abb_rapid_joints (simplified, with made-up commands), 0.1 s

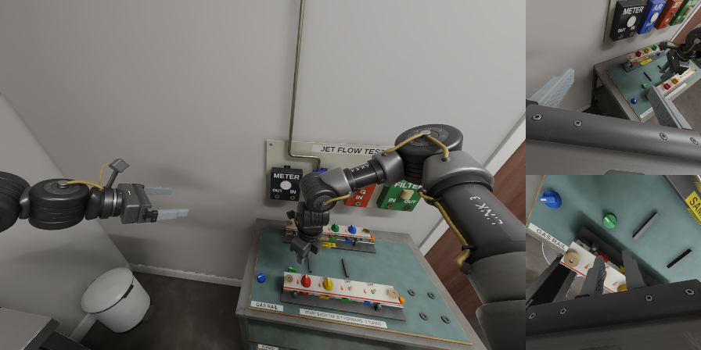R joints 103 25 -123 114 -61 1 -41, 465 -197 148, -1 0 -100, 60 -80 0, 27. L joints 63 54 -37 125 -63 -4 -82, 535 181 387, 48 -73 -49, -83 -56 1, 110. Torso joints 798. Base. Camera 139 -12 714, 83 -11 -55, -14 -99 0
T_ROB_R: MoveAbsJ [103.2,24.8,-122.8,114.0,-60.8,0.8,-41.0], v10, fine, tool0;
T_ROB_R: g_MoveTo 26.6;
T_ROB_L: MoveAbsJ [63.1,53.5,-37.3,125.4,-63.5,-4.4,-82.4], v10, fine, tool0;
T_ROB_L: g_MoveTo 110.0;
Set_torso [797.9];
Set_base [0.0,0.0,0.0];

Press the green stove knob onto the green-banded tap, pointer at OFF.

T_ROB_R: MoveAbsJ [100.3,20.6,-125.4,106.3,-56.9,1.1,-68.4], v400, fine, tool0;
T_ROB_L: MoveAbsJ [62.9,53.5,-37.4,125.4,-63.4,-4.5,-82.6], v10, fine, tool0;
Set_torso [799.0];
